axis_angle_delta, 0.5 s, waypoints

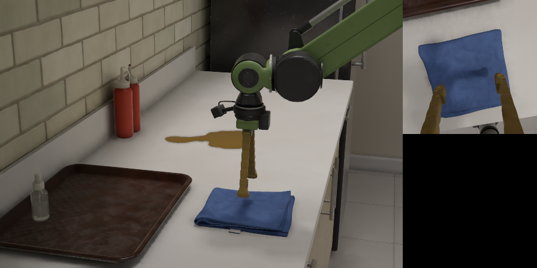R 575 54 71, 0 -2 -100, 3 -100 2, 96. Camera 300 1436 655, 25 -91 -32, -96 -27 0

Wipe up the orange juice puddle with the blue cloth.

position: 0.5 2.0 -3.5; rotation: 1.00 -0.05 0.00 0.6
